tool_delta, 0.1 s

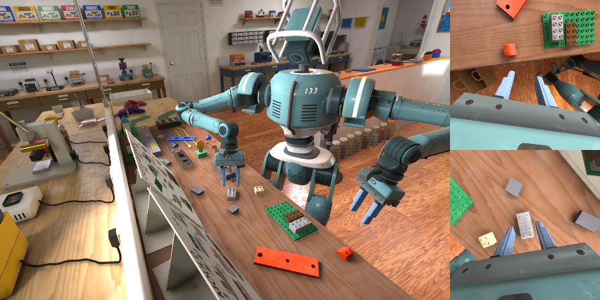R -7 524 752, -1 95 -33, -100 1 6, 44. L 364 484 512, -32 95 -3, -12 -1 99, 43. Base. Camera 583, -3 45 89, 100 6 0

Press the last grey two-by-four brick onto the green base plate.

R495500518500500500500 L500500500 B500500500
